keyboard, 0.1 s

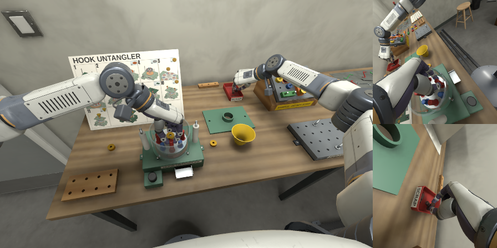R 272 469 663, 9 87 49, -98 0 17, 2, tips 15 35 124, 16 58 125, 7 45 63, -10 42 56, -22 42 51. L -46 380 268, 1 98 -18, -99 -2 -17, 2, tips 15 -35 124, 16 -57 125, 6 -45 63, -10 -42 56, -22 -42 51. Base. Head -10 49. Camera 522, 0 75 66, 100 0 0

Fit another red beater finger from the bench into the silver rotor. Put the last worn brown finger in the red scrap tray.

R> x2 thumb -1 -4 2 index -1 4 2 L> f1 x1
